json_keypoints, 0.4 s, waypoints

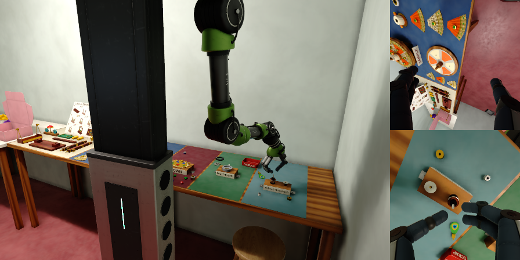R 468 -416 898, 0 1 -100, -60 80 1, 21, tips 0 -20 129, 12 19 131, -12 19 130. L 283 427 1048, 33 34 -88, -94 6 -33, 126, tips 0 75 145, 12 -74 147, -12 -74 147. Base. Camera -689 -454 1441, 89 36 -29, 38 -93 0
{"right": {"points": [468.0, -416.6, 1018.2, 480.2, -432.5, 898.1, 455.5, -399.2, 898.3], "thumb": [0.0, -19.9, 129.4], "index": [11.5, 18.8, 130.8], "middle": [-11.5, 18.6, 130.5]}, "left": {"points": [242.7, 385.6, 1153.4, 213.8, 431.4, 1023.8, 351.3, 422.3, 1072.2], "thumb": [0.0, 75.2, 145.4], "index": [11.5, -74.1, 146.5], "middle": [-11.5, -74.1, 146.5]}, "base": [0.0, 0.0, 0.000]}

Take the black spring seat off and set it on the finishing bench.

{"right": {"points": [473.0, -417.8, 978.1, 485.1, -435.1, 858.2, 460.6, -401.4, 858.1], "thumb": [0.0, -19.8, 129.5], "index": [11.5, 18.8, 130.1], "middle": [-11.5, 19.0, 130.2]}, "left": {"points": [242.0, 385.8, 1153.5, 213.1, 431.7, 1023.8, 350.6, 422.5, 1072.3]}, "base": [-0.1, -0.1, 0.000]}
